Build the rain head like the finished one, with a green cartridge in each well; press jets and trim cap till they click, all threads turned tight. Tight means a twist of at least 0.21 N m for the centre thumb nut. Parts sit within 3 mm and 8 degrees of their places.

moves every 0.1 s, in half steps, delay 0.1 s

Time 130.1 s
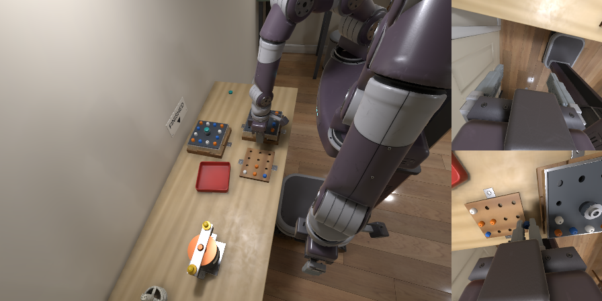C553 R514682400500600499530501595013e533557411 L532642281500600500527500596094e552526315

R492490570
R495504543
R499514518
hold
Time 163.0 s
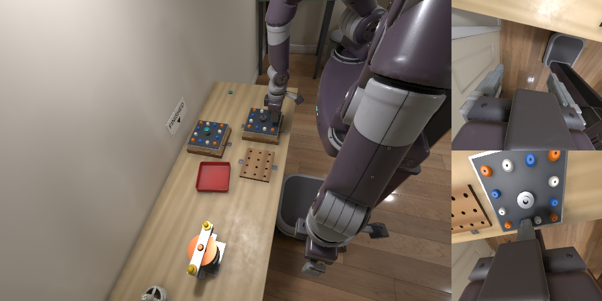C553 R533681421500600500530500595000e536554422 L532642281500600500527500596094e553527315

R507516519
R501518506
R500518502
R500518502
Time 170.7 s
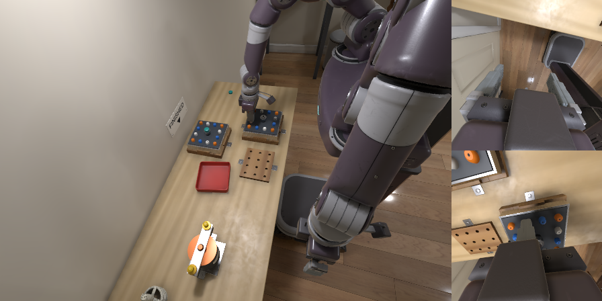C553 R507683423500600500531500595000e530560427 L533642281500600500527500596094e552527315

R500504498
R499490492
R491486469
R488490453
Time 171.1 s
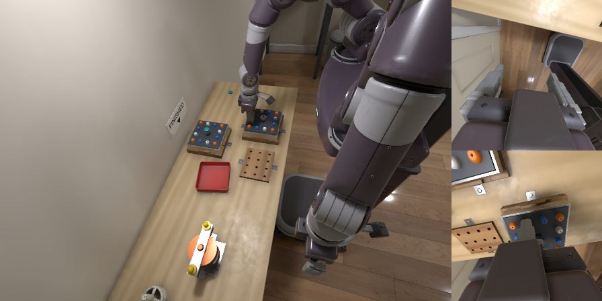C553 R505682420500600500530500595000e530559424 L532642282500600499527501596094e552527315

R492504465
R497514484
R500518498
R500520502
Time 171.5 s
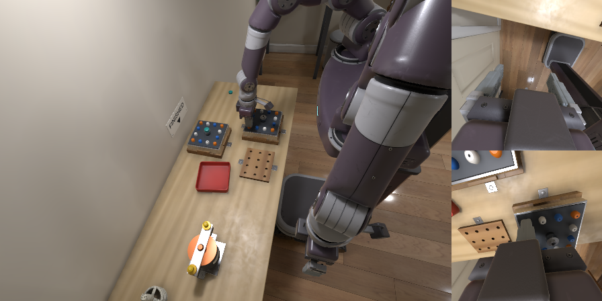C553 R504683415500600500530500595000e530561421 L532642281500600500527501596094e552526315

hold
R500520502
hold
hold
R500504502
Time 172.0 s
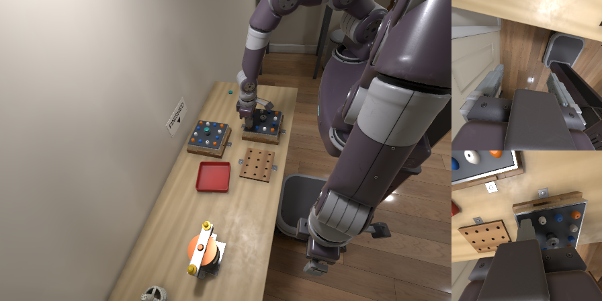C553 R504683415500600500530500595000e530561421 L533642281500600500527500596094e552527315

R500490502
R499480508
R497478521500500500540
R492490550500500500540
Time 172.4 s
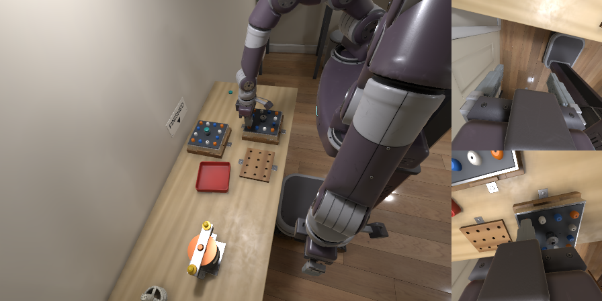C553 R503681416500600500530500595000e531559423 L532642281500600500527500596094e552527315

R483502578500500500540
R476510597
R474516608
R475516612
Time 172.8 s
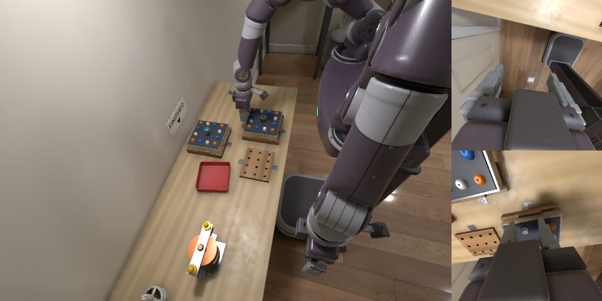C553 R499682433501600500530500595046e528562436 L532642281500600500527500596094e552527315

R475516612
R474516610
R475516612
R474516610
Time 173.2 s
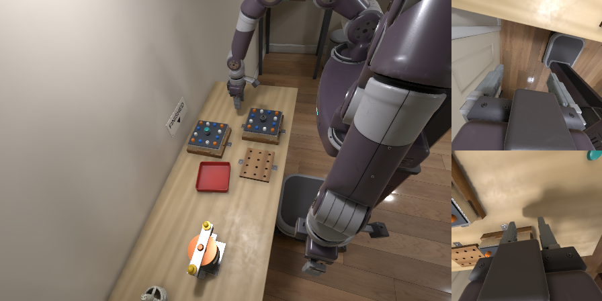C553 R493686456501600499530501595046e526568452 L532642281500600500527500596094e552527315

R475516612
R475516612
R474516608
R478520595502498502500
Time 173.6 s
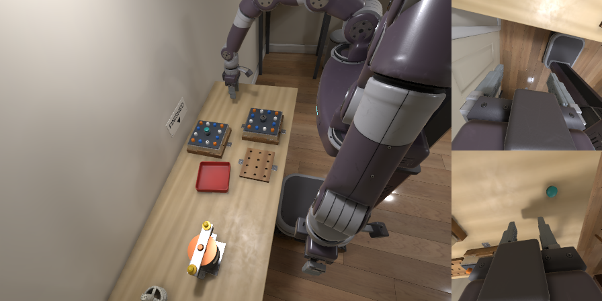C553 R487689479501600499530501595046e527579466 L532642282500600500527500596094e552527315

R483522578
R490524546
R497522519
R501512506
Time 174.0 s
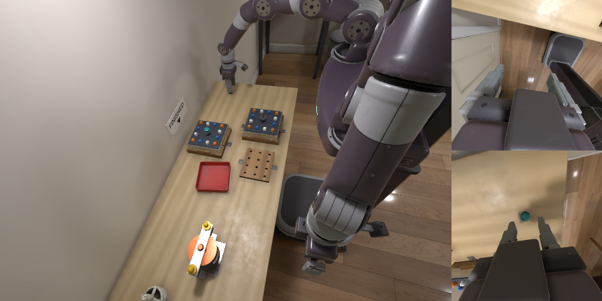C553 R484695493501600499529501596046e527588472 L532642282500600499527501596094e552527315

hold
R500500500
hold
hold
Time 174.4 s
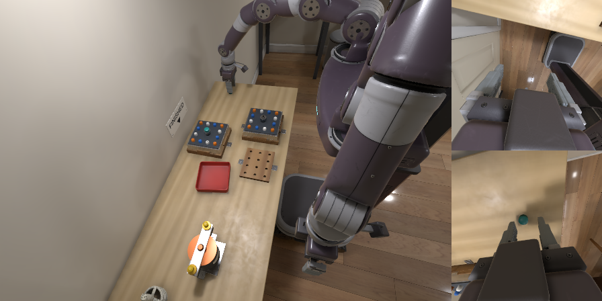C553 R484696493500600500529500596046e527589472 L532642282500600500527501596094e552527315

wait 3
R502498500
hold
R502498498
hold
hold
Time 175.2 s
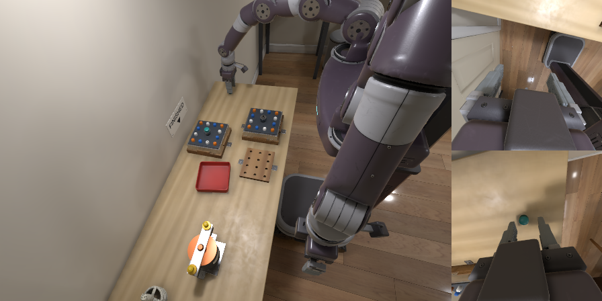C553 R484696493500600500529500596046e527589471 L532642282500600499527501596094e552527315

R502498502
R500500500
R495506497
R492514491
R495518493
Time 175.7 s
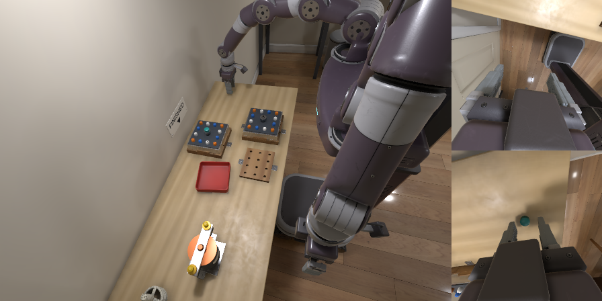C553 R482697492500600500530500596046e527591471 L532642282500600499527501596094e552527315

R500516498
R502510500
hold
hold
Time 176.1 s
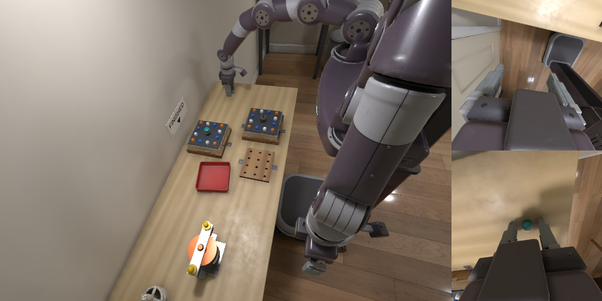C553 R482700492500600500530500596046e526593471 L532642282500600499527501596094e552527315

R500498500500500500460
R500498500500500500460
R502498502500500500474
hold
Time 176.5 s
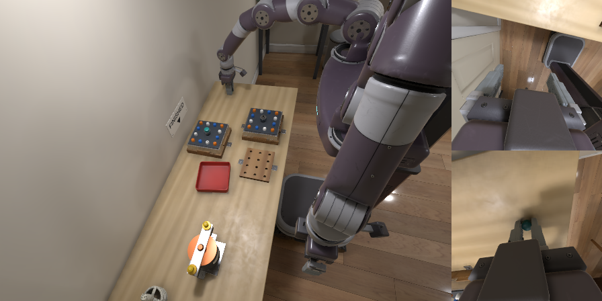C553 R482700492500600500530500596021e526594471 L532642282500600500527501596094e552527315

hold
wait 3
R504490497
R507480491
R517470469
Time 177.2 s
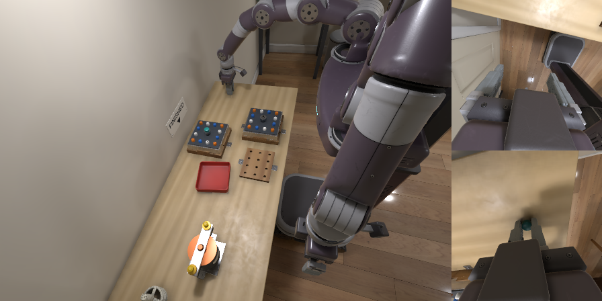C553 R482699492500600500530500596021e527591470 L532642282500600499527501596094e552527315

R529466446
R542466428
R549468417
R550470412
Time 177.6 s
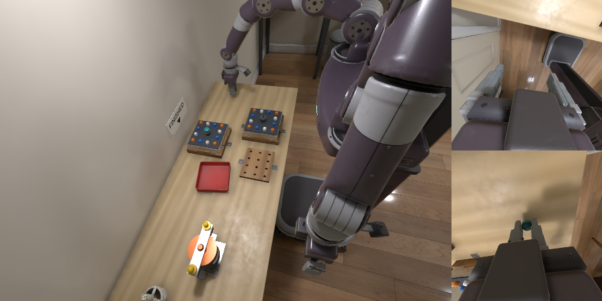C553 R489692479500600501530500596021e527576463 L532642282500600499527501596094e552527315

R550470412
R550468412498502500500
R550468412
R552470412
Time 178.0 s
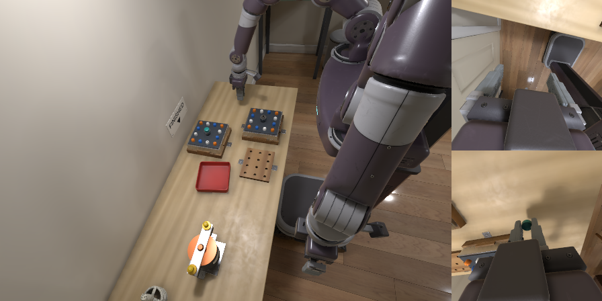C553 R499685460499600501531500595021e530563451 L532642281500600499527501596094e552527315

R550470412
R550470412
R550470414
R550472414498500498500
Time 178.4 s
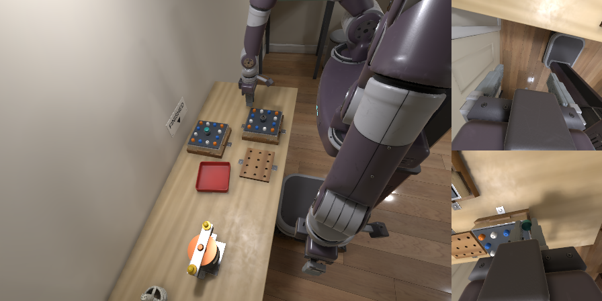C553 R510679442499600501531499595021e534554438 L532642281500600499527501596094e552527315

R547476419
R539484432
R530496448
R517508471
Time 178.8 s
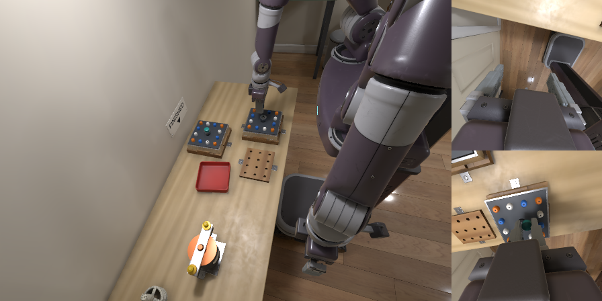C553 R519675426500600501531499595021e538550427 L532642281500600500527500596094e552527315

R507514491
R502510500
hold
hold
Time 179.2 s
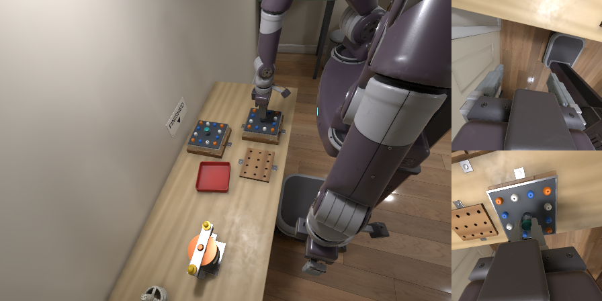C553 R520677423500600500531500595021e537552426 L532642281500600500527500596094e552527315

hold
hold
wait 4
R502504502
R502508502
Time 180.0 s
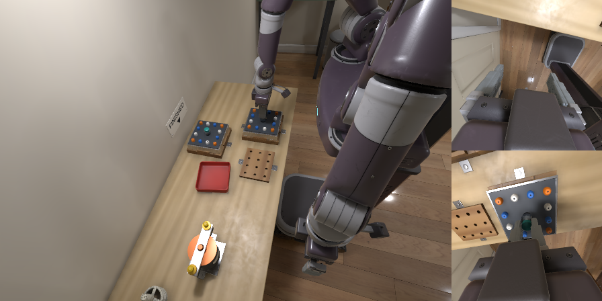C553 R520677423500600500531500595021e537552426 L532642281500600500527500596094e552527315

R502510502
R502510502
hold
hold
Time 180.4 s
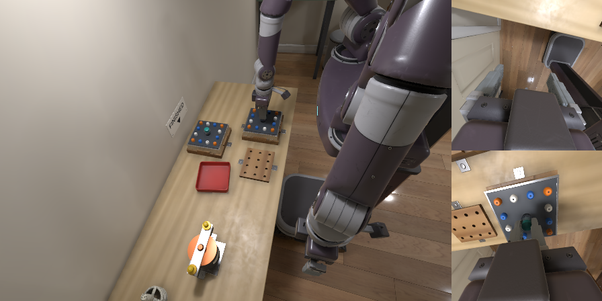C553 R520679423500600500531500595021e536554426 L532642281500600500527500596094e552527315

hold
hold
R502500502500500500511
hold
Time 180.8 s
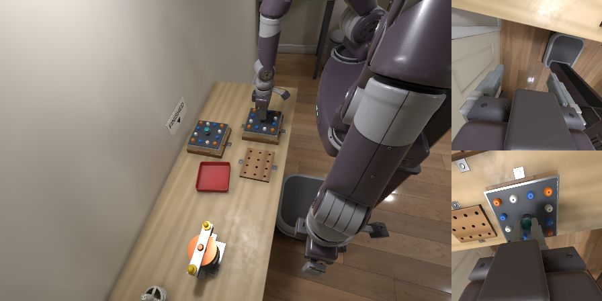C553 R520679423500600500531500595029e536554426 L532642281500600500527500596094e552527315

hold
hold
hold
R500494502
R500488502
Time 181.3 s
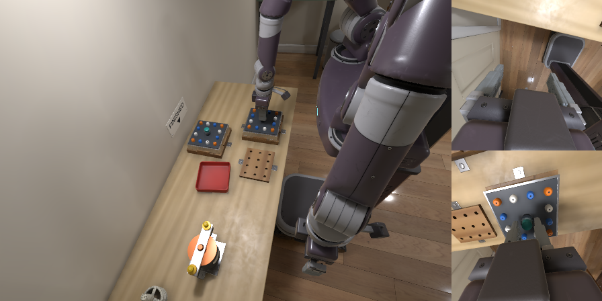C553 R520679423500600500531500595032e536554426 L532642281500600500527500596094e552527315

R502484502
R502486502
R502490502
hold
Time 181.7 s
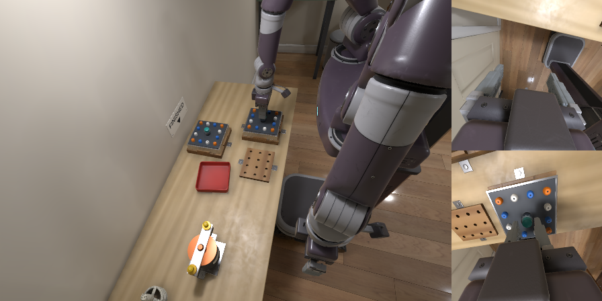C553 R520676423500600500531500595032e537551426 L532642281500600500527500596094e552527315

hold
R502500502500500500468
hold
hold
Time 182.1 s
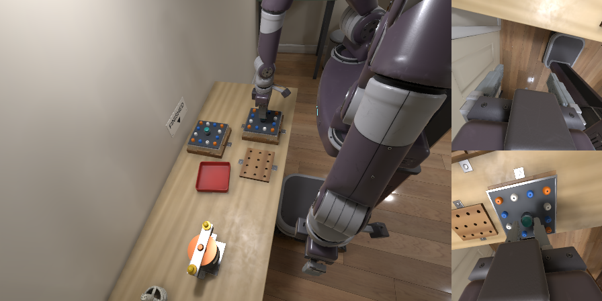C553 R520676423500600500531500595000e537551426 L532642281500600500527500596094e552527315

hold
R502500502
R502508502
R500514502
R500518502
